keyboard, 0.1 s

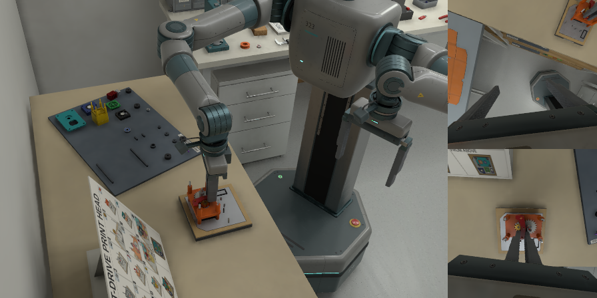R 5 967 917, -1 100 0, -22 0 98, 12. L 375 792 859, 0 100 0, -74 0 67, 128. Base. Camera 1043, 3 66 75, 100 -4 0

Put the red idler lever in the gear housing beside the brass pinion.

R> x12
